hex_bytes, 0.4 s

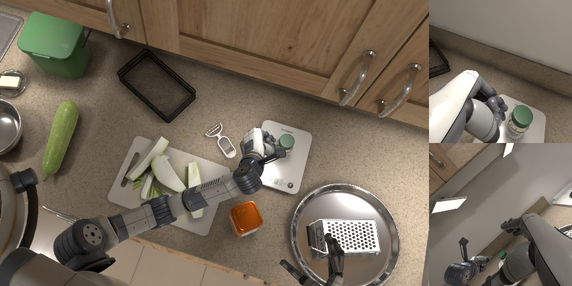R 247 964 105, -46 14 88, 87 -13 48, 96, tips 15 -12 123, 21 106 124, 4 106 125, -13 107 122, -28 104 102. L 213 1131 436, 64 72 27, 40 0 -92, 0, tips 21 -44 80, 17 -48 124, 6 -44 74, -10 -40 66, -22 -39 60. Camera 1281, 4 93 35, 100 -4 0

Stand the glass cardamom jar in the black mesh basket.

8008007FF8008008000008008008008008008008008008008008008008008008008008018008008008006AC7C0A15A2981F5838127E2617A507DB69CA637F175E9CF
